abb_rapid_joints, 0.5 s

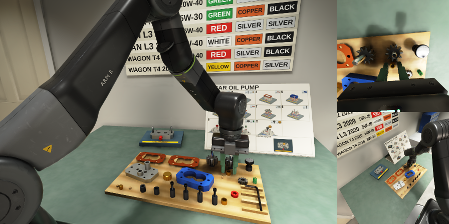R joints 31 55 76 0 48 -28, 506 -348 32, 0 0 -100, -6 -100 0, 25. Torso joints 529. Base. Camera -94 -308 410, 93 25 -28, 24 -97 -5
MoveAbsJ [31.4,55.5,76.4,0.2,48.1,-28.1], vmax, fine, tool0;
g_MoveTo 25.5;
Set_torso [529.0];
Set_base [0.0,0.0,0.0];

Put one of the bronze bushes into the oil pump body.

MoveAbsJ [31.3,55.4,76.6,0.2,48.1,-27.6], vmax, fine, tool0;
g_MoveTo 0.5;
Set_base [0.1,0.0,0.0];
